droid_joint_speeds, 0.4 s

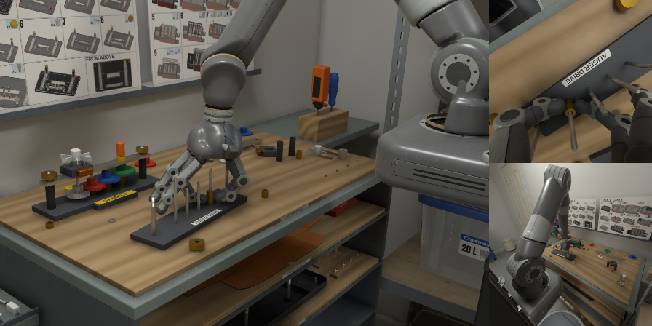R joints 4 37 29 120 -42 30 -12, 498 186 912, 5 7 -100, 57 81 9, 13, tips 0 -20 158, 30 108 169, 0 16 161, -30 108 169. Torso joints 835. Base. Camera -183 1071 1375, 53 -79 -32, -82 -57 4

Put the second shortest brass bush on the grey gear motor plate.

[0.00, 0.00, 0.00, 0.00, 0.00, 0.00, 0.00, 0.85, 0.000, -0.008, 0.000, 0.000, 0.029, -0.019, 0.000, 0.013, 0.000, 0.000, 0.029, -0.019, 0.000, 0.000, 0.000, 0.000]
